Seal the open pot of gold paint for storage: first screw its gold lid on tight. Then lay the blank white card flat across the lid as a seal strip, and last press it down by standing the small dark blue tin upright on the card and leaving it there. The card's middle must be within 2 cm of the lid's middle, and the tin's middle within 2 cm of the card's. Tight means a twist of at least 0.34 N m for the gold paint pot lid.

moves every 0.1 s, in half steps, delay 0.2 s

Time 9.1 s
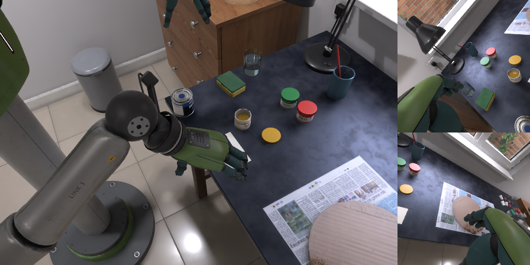C553 R494632331500600500600500508096t515488623i521606624m504606625r487607622l472604602e408620282 L481629452501600500400501490096t515512623i521394624m504394625r487393622l472396602e411614516

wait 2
Ri501500500r500489501l500498501
Ri502500500m501500500r500458494l502476507
Ri502500500m502500500r502437467l506446496
Rm502500500r503451448l507440468
Rl505463455
Rl501490465
Rl500500486
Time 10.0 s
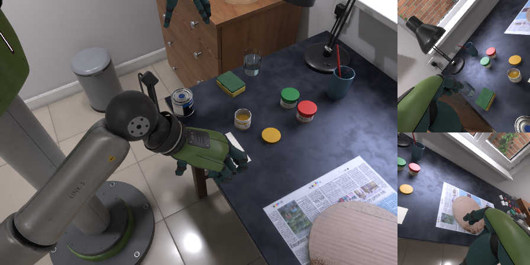C553 R494632331500600500600500508096t515488623i523605624m506606625r489543590l477549597e408620282 L481629452501600500400501490096t515512623i521394624m504394625r487393622l472396602e411614516

Rr500500495l500501494
hold
Li501500500r500511501l500502501
Li502500500m501500500r500542494l502524507
Li502500500m502500500r502563467l506554496
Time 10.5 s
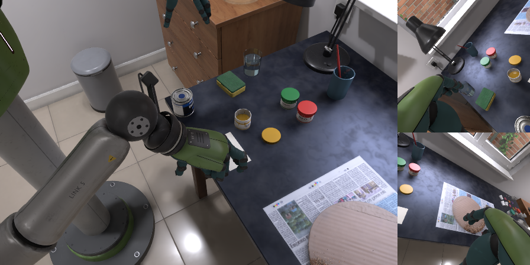C553 R494632330500600500600500508096t515488623i523606624m506606625r490540567l479539560e408620282 L481629452501600500400501490096t515512623i521394624m504394625r487394622l472396602e411614516

Lr503550448l507560468
Ll505537455
Ll501510465
Ll500500486
Ri500498501 Lr500499495l500499494
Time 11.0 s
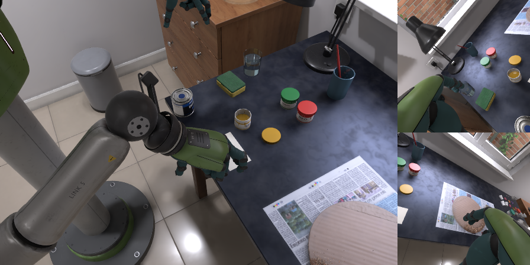C553 R494632330500600500600500508096t515488623i523606624m506606625r490540566l479539560e408620282 L481629452501600500400501490096t515512623i523394624m506394625r490461572l479462570e411614516

R500508506504502498500t500506501i500491501m500494500 L508508492
R499520518510508496500t500511501i500486501m500488500 L523522481500502500500r500500498
R499536530518512495500t500512501i501488500m500488500 L539538467r500500499
R499548542522516491500t500511500i501497500m500488500 L551550457500504500500
R499554546526520489500t500505500i500497500m500495500 L557558450500504500500
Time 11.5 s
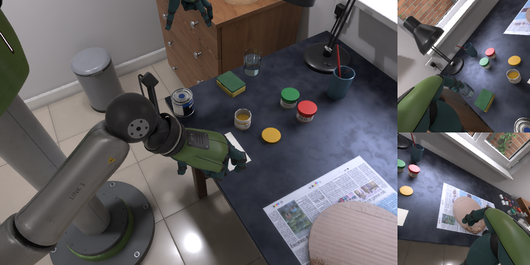C553 R494633332502600504600498506089t515494624i523596626m506600625r490540566l479539560e407622282 L483631450501600500400501491096t515512623i523394624m506394625r490460567l479461560e413615514

R499558550528520491500t500501500i500499500m500499500 L559560448500504500500
R499560550528520491500t500511501i499493500m500496500r500500498l500500499 L561562448500504498500
R499560550528520489500t500502500i500499500m500498500r500501500l501500500 L564562446500504498500
R499558550528520489500t500509500i500497500m500495500r500500499l500500499 L562560446500504498500
R499560550528520489500t500497500i500502500m500501500r500500501l500500501 L564560446498504498500
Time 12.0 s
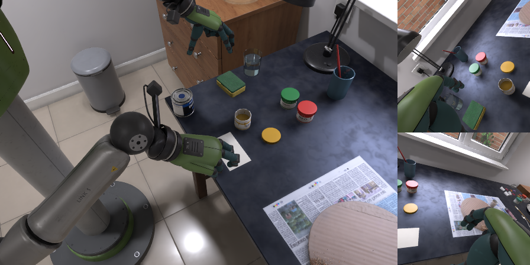C553 R494648346513596526599490487069t515505625i524589626m506590625r490540566l478539559e400636288 L498647437500600501400500495096t515512623i523394624m506394625r490460566l479461560e422624500

R499560552528522489500t500497500i500501500m500501500 L563562448498506500500
R497560552528522489500 L563562448
R497560552528520489500 L564562446500504498500e530506431
R499562550528520489500 L562562446500504498500
R499560550528520489500e456548569 L559560450500504498500
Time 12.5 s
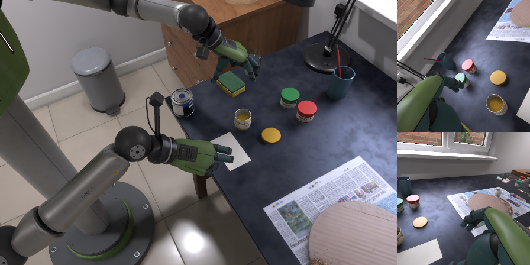C553 R495663360529584546593487466067t515506625i523588626m506588625r490540566l479539560e389652300 L515663423499600500400499499096t515512623i523394624m506394625r490460566l479461560e430630482

R499560552526522489500e458540571 L557558452500504498500
R499562552526522489500e462532567 L555558454500504498500
R496562554528520489500e460530579 L555558456
R497558550528520491500e455528595 L549558461498502498500
R497558548526520491500 L541558467498502498500
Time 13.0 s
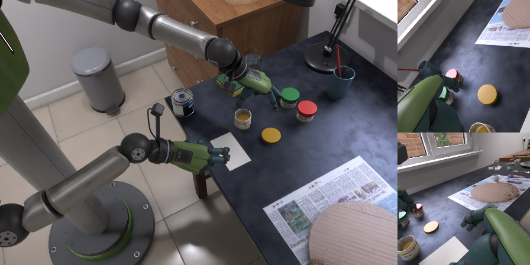C553 R495681376549564560582490444067t515506625i523588626m506588625r490540566l479539560e376666323 L532681407499600501400499504096t515512623i523394624m506394625r490460566l479461560e439628456

R499548540520516493500e467512591 L525554481
R497534530514512494500e482504560 L508546490
R499518518508508496500e493500530 L502532500
R500508506e498500512
hold
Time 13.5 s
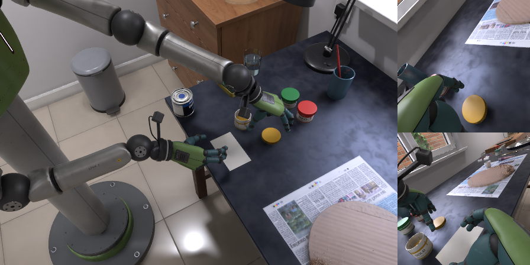C553 R495692387561548563573497431067t515506625i523588626m506588625r490540566l479539560e368669342 L539695401500600500400500505096t515512623i523394624m506394625r490460566l479461560e441625439

R500500500500500500500
hold
R500500500 L500504500500502500500
L498508498500504500500
L498510496500504500500
L498510496500504500500
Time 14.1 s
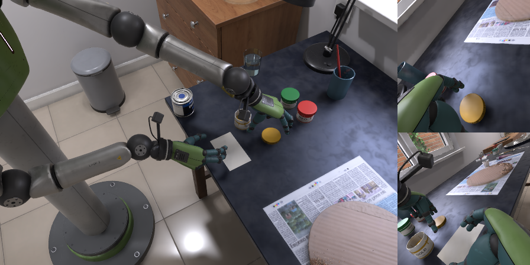C553 R495693387562547563572497431067t515506625i523588626m506588625r490540566l479539560e368669343 L539696402500600500400500506096t515512623i523394624m506394625r490460566l479461560e440625438

L500510498500504500500
L500512500
L500512500
L500510500
L500510500
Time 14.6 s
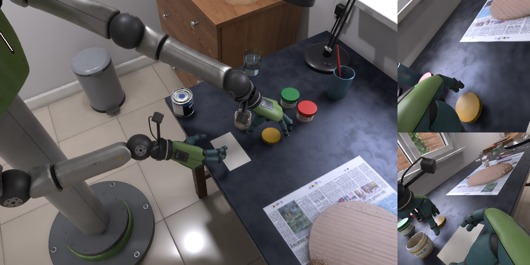C553 R495693387562547563572497431067t515506625i523588626m506588625r490540566l479539560e368669343 L539699401500600500400500509096t515512623i523394624m506394625r490460566l479461560e440624435

L500512500
L500512500
L500500500
Lm501498500
hold
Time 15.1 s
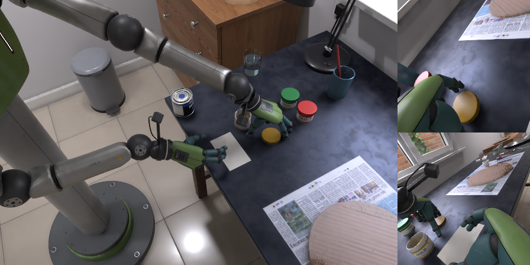C553 R495693387562547563572497431067t515506625i523588626m506588625r490540566l479539560e368669343 L539701401501600500400501509096t515512623i523394624m505395625r490460566l479461560e441622430

L498500500
hold
hold
L500500500500498500500t500497501i500506501m500504500
L500498500500496500500t500492501i500512501m500510500
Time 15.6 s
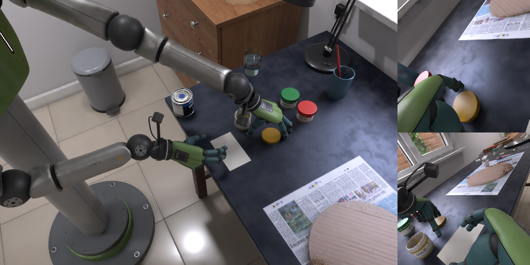C553 R495693387562547563572497431067t515506625i523588626m506588625r490540566l479539560e368669343 L539701401500600500400500509096t515512623i523394624m507393625r490460566l479461560e440623432

Lt500488501i500514500m500513500
L500500500500502500500t500489500i501512500m500513500
L500500500500504500500t500489500i501512500m500513500
Lt500488500i500513500m500512500
Lt500486500i500510500m500512500
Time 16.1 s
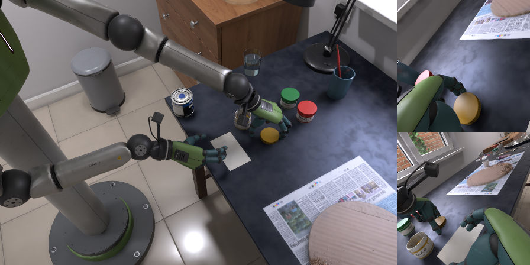C553 R495693387562547563572497431067t515506625i523588626m506588625r490540566l479539560e368669343 L539701401500600500400500508077t515500624i523410625m506406625r490460566l479461560e440623433

Lt500489500m500506500
Lt500502500i500499500m500505500
Lt500496500i499503500m500502500
R502500502 Lt501485499i499508499m500506499r500500498l500500498
R512502512e516496502 L500500500500498500500t502473496i499513498m500510498r500500497l501500497
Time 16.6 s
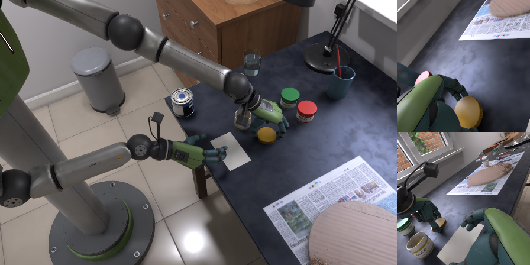C553 R495693387562547563572497431067t515506625i523588626m506588625r490540566l479539560e368669343 L539701401500600500400500509055t515490625i524420625m506420625r490460566l479461560e440624433

R521506525e532492505 L500496500500494500500t502473495i499513498m500511497r500500497
R531508535e546488507 L500476500500490500500t502472495i499515498m499513497r500500497l501499497
R537508541e556482508 L500452500500488500500m499514497r500500497
R539508543e558480514 L498432502500482502500r500500497l500500498
R537510539e554478518 L496426502500478502500m500513497r500500497l500500498
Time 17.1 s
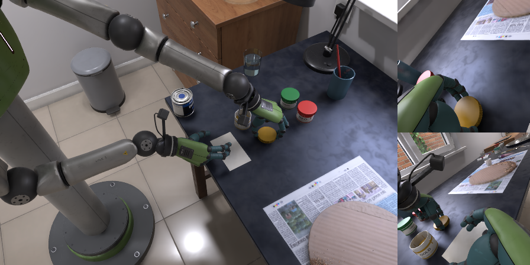C553 R499694392562547563572497431067t515506625i523588626m506588625r490540566l479539560e374667344 L539699401500600500400500505052t515488624i524422625m506420625r490460563l479461556e440625436

R529506533e546480513 L492438508500472500500e507492530
R519504525e536484503 L488462512500468500500r500499497l500499498e503494518
R510502512 L484478512500466500500e502498508
R504502504 L484486514500464502500
L482492513500464502500r499499499l500499499
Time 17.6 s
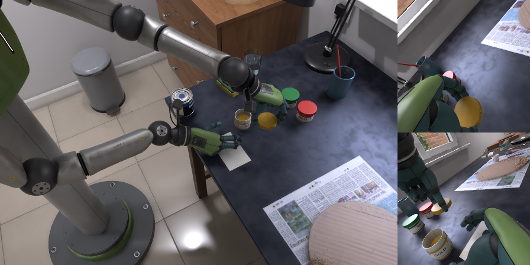C553 R508696402562547563572497431067t515506625i523588626m506588625r490540566l479539560e388661347 L537682403501600500402501479052t515488625i524422626m506421625r490460558l479460553e441624446

L482496513500464502500
L480498515502462500500
L480498515502462500500t501473495r500498499
L480500515500462502500
L482500515500462502500
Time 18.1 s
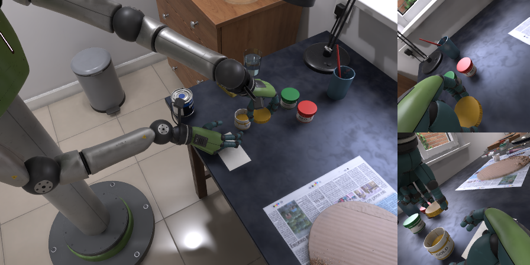C553 R509696402562547563572497431067t515506625i523588626m506588625r490540566l479539560e388661347 L532681407500600500415500447052t515488625i524422626m506421625r490459557l478458552e441626444

L480500515502462500500
L480500515502464500500
L482502515500464502500
L484502514500466502500
L484502512500468500500
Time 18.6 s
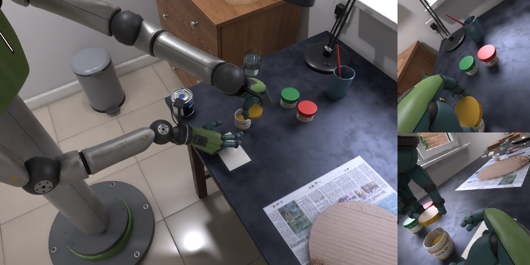C553 R509696402562547563572497431067t515506625i523588626m506588625r490540566l479539560e388661347 L526681411500600500439500421052t515488624i524422626m506421625r490457556l478458551e440626440

L484502514500470500500
L486504512500474500500
L488508510502478500500
L492518506502484502500
L496526502
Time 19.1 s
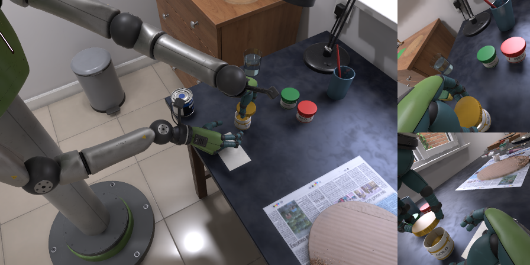C553 R509696402562547563572497431067t515506625i523588626m506588625r490540566l479539560e388661347 L523681414500600499462500408052t515488624i524422626m506421625r490457556l478458551e440625437

L500520500
hold
hold
hold
R512500510t500497500i500502500m500502500e520490503 L498504500
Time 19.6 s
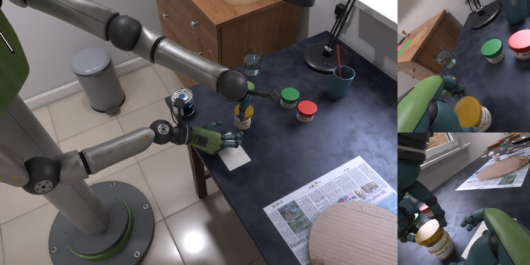C553 R509696402562547563572497431067t515506625i523588626m506588625r490540566l479539560e388661347 L522686415500600500468500405052t515488624i524422626m506421625r490457556l478458551e440624434

R523502523e538478507 L496510502
R531502531e550470515 L498512502
R531502533e549466521 L498508500498500498500
R527502527e541468523 L500504498
R521502519e531474519 L500504502500500500500
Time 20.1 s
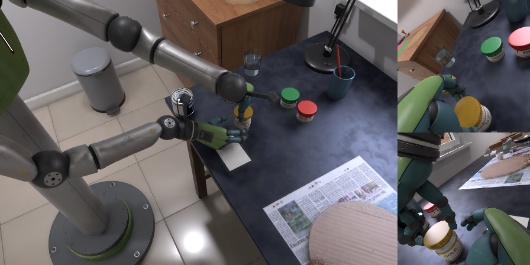C553 R514696407562547563572497431072t515503625i524590626m506590625r490540566l479539560e395657349 L521687415500600500468500405052t515488624i524422626m506421625r490457556l478458551e440625434

R512500510
R504500504
L500500500
hold
hold
R500504500 L500502500
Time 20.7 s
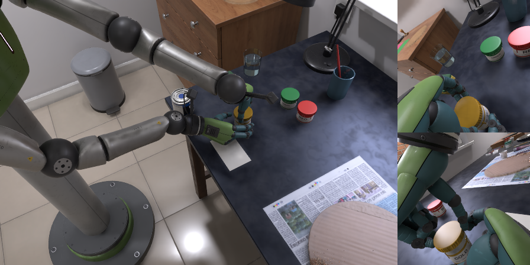C553 R518697411562547563572497431072t515503625i524590626m506590625r490540566l479539560e402652353 L521688415500600500468500405052t515488624i524422626m506421625r490457556l478458551e439626434

R500508502e508494498 L502504500
R500508502e510492496 L502506500
R502508500e510492498 L500506498
R502508500e508494500 L498506498
R502506500e508494500 L500506500t502472495i497515497m500513497l500500499
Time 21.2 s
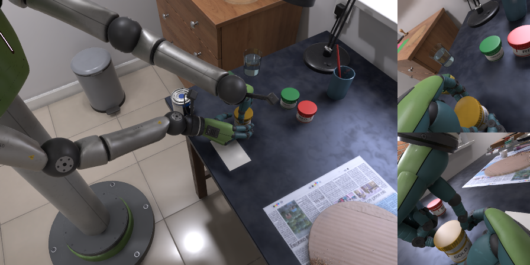C553 R518698411562547563572497431072t515503625i524590626m506590625r490540566l479539560e404651353 L521689415500600500468500405052t515488624i524422626m506421625r490457556l478458551e439625433

R500506500e504496498
hold
hold
R500504500502496500500t500501500i500498500m500497500 L490500490t503468493i498517497m500515496
Rt500503500i500496500m500495500 L481500481t504459488i498522495m500519494
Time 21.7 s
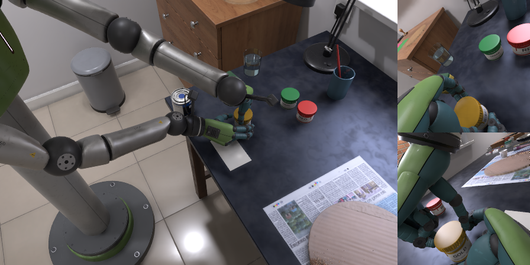C553 R518699411562548562572497431072t515503625i524590626m506590625r490540566l479539560e405650353 L521690415500600500468500405052t515488625i523422625m506421625r490457556l478458551e439625433

Rm500495500e506496490 L484500486500496500500t504458488m500520494e500502502
R498504500502502500500t500503500i500496500m500495500 Le506490498
Rt500503500i500496500m500495500e506496496 Lt503460489m500519494
R498502500t500503500i500496500m500495500 L500500500500502500500t503464491i498519496m500517495
Rt500503500i500496500m500495500 L500500500500504500500t502470493i498516497m500514496
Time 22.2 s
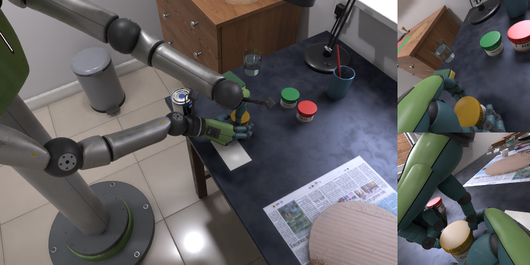C553 R518699411562548563572497431062t515507625i523584626m506583625r490540566l479539560e407649351 L518690412500600500470500405051t515488625i523422625m506421625r490457556l478458551e439626433

Rt500503500i500495500m500495500 Lt501474495i499514497m500512497
Rt500503500i500495500m500495500 Lt501477496i499513498m500511498
Rt500504500i500495500m500495500 Lt501478497i499512498m501510498
Rt500504500i500494500m501500500 Lt501477496
Rt500504500i500494500m500501500 Lt502472495i498514498m500513497
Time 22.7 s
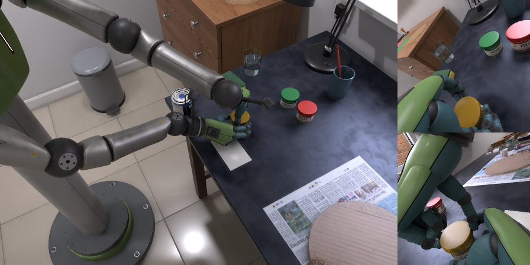C553 R518699411562547563572497431050t515511625i523577626m506576626r490540566l479539560e407649351 L518690412500600500468500405052t515489624i524422625m506421625r490457556l478458551e439627434

Rt500500499i500499500m500499500 Lt503465492i498518497m499516496
Rt501515498i499493498m500491498r500500498l500500499 Lt504460490i498521496m499519495
Rt502530493i499485496m500484495r500500497l500500497 Lt504460489i498521495
Rt504541487i498479494m499480492 L502502500500506500500t503460490e504496508
Rt504540488m499480493r500500497l501500497 L502500500500534500500t503462491i498519496m500517495
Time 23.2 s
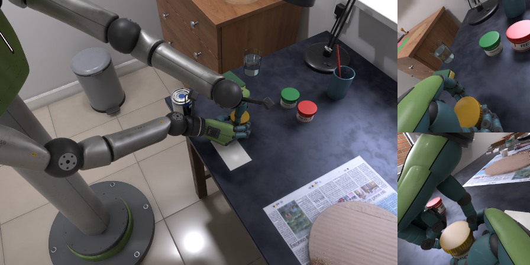C553 R518699411562548563572497431045t515514624i523574625m506575625r490540565l479539559e407649351 L518690412500600500468500405051t515489624i524423626m506421625r490457556l478458551e439627434

Rt503541487i498478494m499479493r500500497l501501498 L502500502500566500500t503467493i498516497m500515496
R498502502500500498500r500500497l500501498 L498500502498584500500t502470494i498514497m500512497
Rr500500497l500500498 L498500500498588500500t502473495i499513498m500511497
Rr500500497l500500498 L498500500498590500500t501474496i499512498m501510498
R498502500502500500500 L500498502498588500500
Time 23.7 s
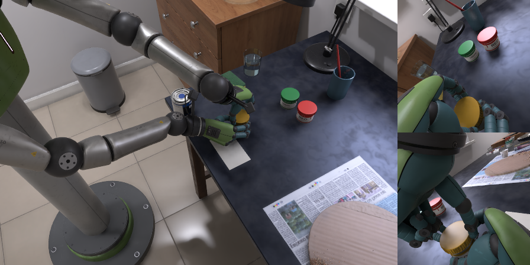C553 R518699411562547562572496431043t516515624i524572625m506574625r491540560l479540554e407649351 L518690412500600500421500438051t515489624i523423625m506422625r490457556l478458551e436633456

Rr499501498l500501498 L500498502498590498500t500473495i498513498m500511497
L500498502498584498500t500471495i498514498m500512497
L502498502498556498500t501466493i498517497m500515496
Rt503542486i497480494r500501499l500501499 Lt501463491i498519496m500516495
L502498502500504500500
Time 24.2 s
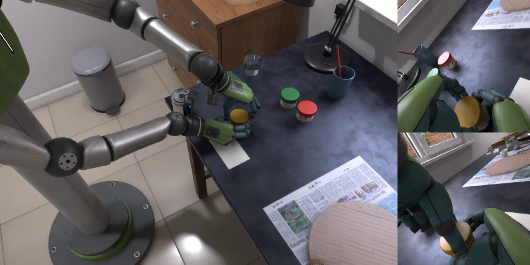C553 R518699411562547563572497431043t516515624i524572625m506574625r490540558l479541552e407649351 L518690413500600500400500503051t516488624i523422626m506421625r490457556l478458551e432633472

hold
Rr500501499 Lt501464491
Lt500471494i499515497m500513496
L502498502500496500500t500489499i499506499m500505499
Rr499502499 L502498502500494500500t500501500i500499500m500499500
L502498500500494500500t500501500m500499500
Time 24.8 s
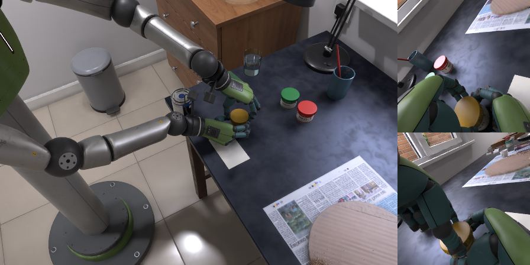C553 R518699411562547563572497431043t516515624i523572625m506574625r490542556l479542551e407649351 L518690413499600500400499507052t516489624i524422626m507421625r490457556l478458551e432633474

L502498500500490500500t500501500i500498500m500498500
L502498500500464500500t500501500i499498500m500498500e505504478
L500500500500434500500t500503500i499494500m500495500r500500501l500500501e509508452
L500500498502418500500t500504500i500493500m500494500r500503503l500501503e512508430
L502500498502414500500t500503500r500502506l501503504e514504416
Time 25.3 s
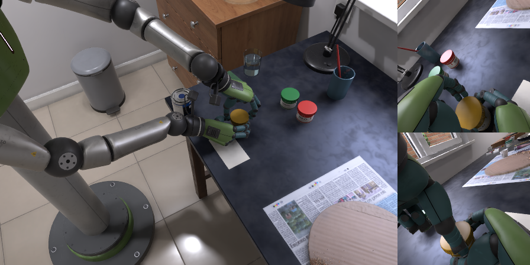C553 R518699411562547563572497431043t516515624i523572625m506574625r490543556l479542551e407649351 L518690413499600499402499479060t515493624i523418626m507417625r490457556l478458551e433634469

L502502498502414500500t499501500r500501504l501501504e517496406
L502502498502412500500t499499500r500500502l501500502
Rt502542486 L502500500502414500500r500500502l500500502
L500500498502418502500
L498500498502446502500t501498500r500500502l500500502
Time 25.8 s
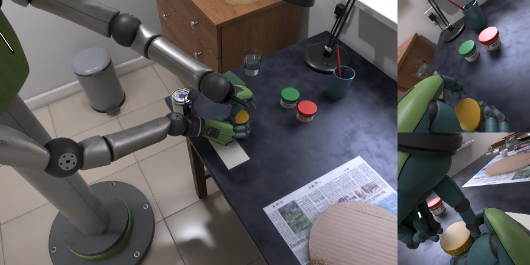C553 R518699411562547563572497431043t515515624i523572625m506574625r490543556l479542551e407649351 L519690413500600499440500420067t515495624i524413626m507413625r490459561l479460555e436633450

L498500498502478500500r500500502
Lr500500502l501500502
Lr500500502
hold
Ll500500501
Lt500495500i500504500m500505500
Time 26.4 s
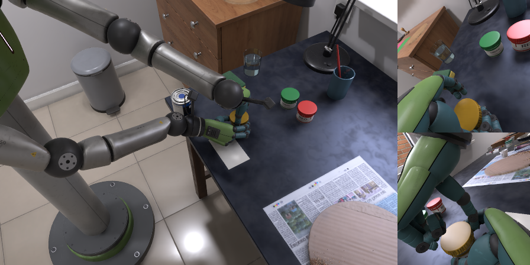C553 R518699411562547563572497431043t514515624i523572625m506574625r490543556l479542551e407649351 L519690413500600500469500405066t515494624i524413626m507413625r490459565l479461559e439627433

Lt500489500i500510500m500511500
L500500500t501500500i500511500m500512500
Lt500497500i500499500m500499500
Lt501483499i499501500m499503499r500500499l500500499
Lt502467495i499508499m499509497r500500497l501500497
Lt503462492i499515498m499515496
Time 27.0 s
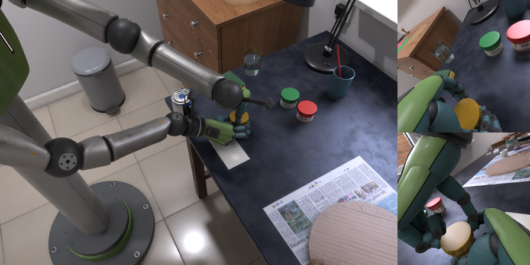C553 R518699411562547563572497431043t514515624i523572625m506574625r490543556l479542551e407649351 L519690413500600500469500405057t515492624i524420626m507420626r490459566l478461559e439627433

Lt503466492m500517495r500500497l501499497
L502498502500516500500t503462489i499519496m500523493r500500497
L502498502500548500500l500500498
L502498504498576500500i498518496r500500497l500500498e485540606
L500498504498588500500t501462489m499521494l500500498e483530616
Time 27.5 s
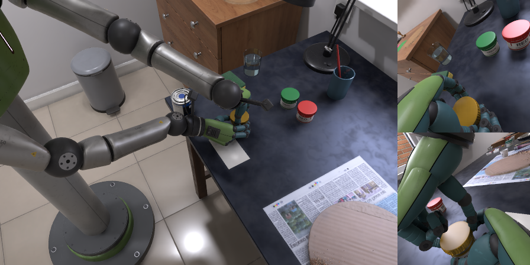C553 R518699411562547563572497431043t515515624i523572625m506574625r490543556l479542551e407649351 L519690412500600500454500411050t516487624i524423625m506420625r490459561l479460555e438630439

L500498502500590498500e483516608
L500496502500590498500t500461489m500519494r500499498l500499498
L500496504500590498500
L502496504498592498500
L502496504498576498500t499462490i499515497r499499498l500499499
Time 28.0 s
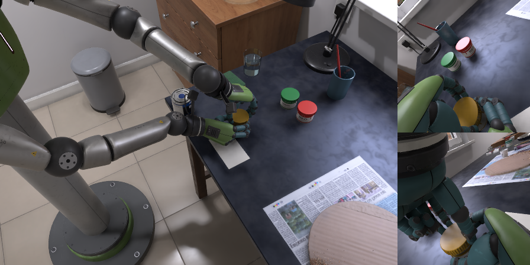C553 R518699411562547563572497431043t515515624i523572625m506574625r490543556l479542551e407649351 L518691412499600500404499472050t517487624i523423625m506421625r490459558l478459552e433634466

L504496504498542498500
L504496504500514498500
hold
Lt498463491m499518495r500499500
hold
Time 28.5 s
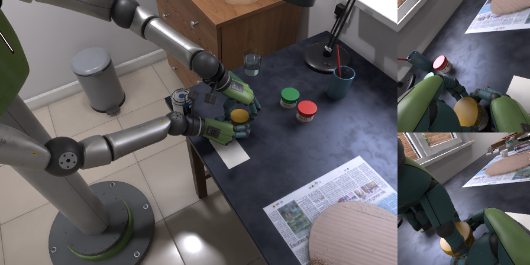C553 R518699411562547563572497431043t515515624i523572625m506574625r490543556l479542551e407649351 L518691412499600500400499508050t517487624i524423625m506421625r490458556l478458551e432633473

L500500500500500500500
hold
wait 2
L500500500500500500500
hold
hold
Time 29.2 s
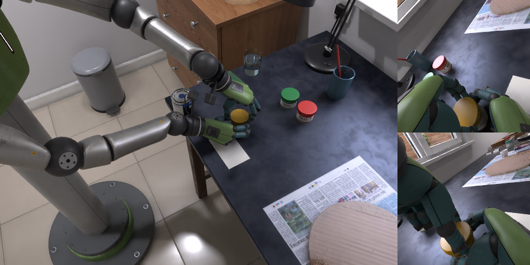C553 R518699411562547563572497431043t515515624i523572625m506574625r490543556l479542551e407649351 L518691411499600500400499508050t515487624i524423625m506421625r490457556l478458551e432633473

hold
L500500500
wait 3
L504496504500498500500t500467492i498513498m500517495
L506494508500494498500t500485498i499506499m500508498
L506494508500494498500t500501500i500499500m499500500
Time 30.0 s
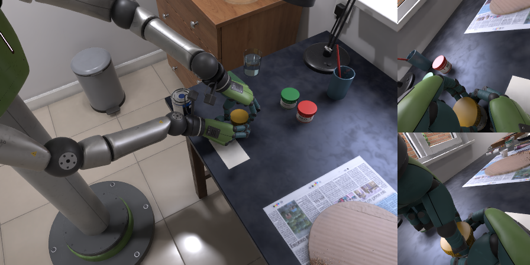C553 R518699411562547563572497431043t515515624i523572625m506574625r490543556l479542551e407649351 L518691411499600500400499507050t515487624i524423625m506421625r490457556l478458551e432633473

L504496506500488498500m500499500
L504496504502460500500t500501500i500498500m500498500
L502498502502432500500t499500500i500498500m500497500
L502500498502418500500t499501500i500496500m500496500
L500500498500416500500t500504500i500492500m500492500r500502503l501502502e516500418
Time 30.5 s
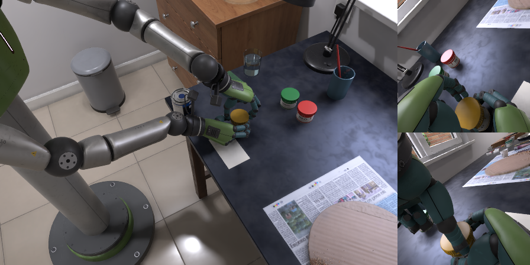C553 R518699411562547563572497431043t515515624i523572625m506574625r490543556l479542551e407649351 L519690413499600500401499485057t515493624i524421625m506419625r490457556l478458551e432634470

L500500498500414500500t502503500m500495500r500502506l500501502e519490410
L502500500502412500500t502501500m500498500r500500505l501502506e521480401
L502500498502414500500t501498500r500500503l500501504
L500500498502420500500r500500502
L498500498502450502500r500500502l500500502
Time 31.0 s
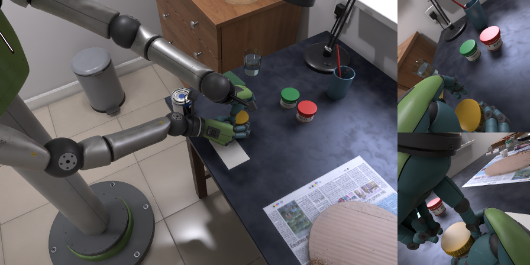C553 R518699411562547563572497431043t514515624i523572625m506574625r490543556l479542551e407649351 L519690413500600499448499414068t515496624i524413625m506412625r490458562l479460556e437632443

Lr500500502
Lt500499500r500500502
Ll501500502
Lr500501501
L500500498500500500500r500501501
Lt500494500i500506500m500506500r500501501
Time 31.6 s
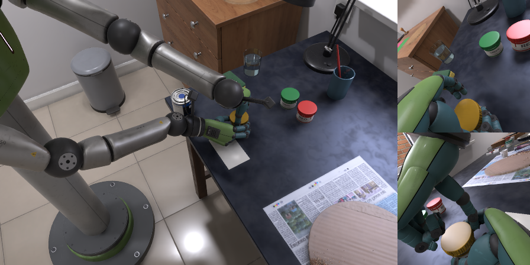C553 R518699411562547563572497431043t514515624i523572625m506574625r490543556l479542551e407649351 L519690413500600500468500405066t515494624i524413625m506413625r490459565l479461559e439627433

L500500500t500489500i500512500m500511500
Lt500499500i500508500m500508500
Lt501492500i499501500m500500499r500500499l500500499
Lt502477498i499504500m500505498r500500497l500500497
Lt503463492i499511498m500512496
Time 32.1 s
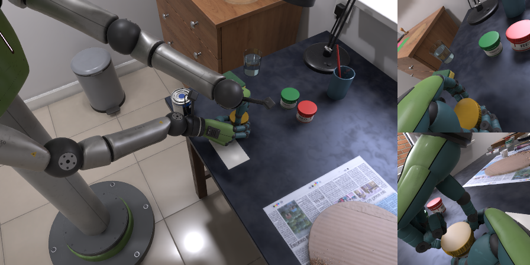C553 R518699411562547563572497431043t514515624i523572625m506574625r490543556l479542551e407649351 L519690413500600500468500405055t515492624i524422625m506420626r490460566l479461560e439627433

L500500502500518500500t502465492i499513498m500514496r500500497l501500497
L502500502500552500500t502462490i498519497m500521495r500500497
L500500504500578500500t501463490i498520496l501499498
L498500504500588498500i499519496r500500497l500500498e481532614
L498500502500578498500t500461489i499517496l500500498
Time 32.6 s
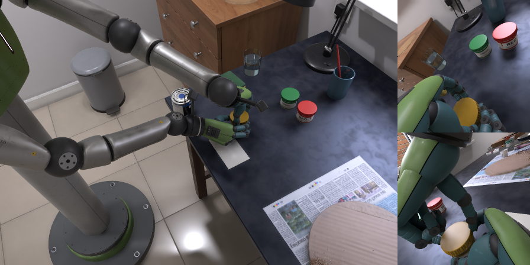C553 R518699411562547563572497431043t514515624i523572625m506574625r490543556l479542551e407649351 L519690412499600500440499420050t517487625i523423625m506420625r490460561l479460555e436633445

L498500504500558500500m500518495r500499497l500500498
L500500504500538500500
L500500504500530500500t499462490i498516497l500499498
L502500504500530498500
L502500504500530498500t498464490i498515497m499517495r500499499l500499499
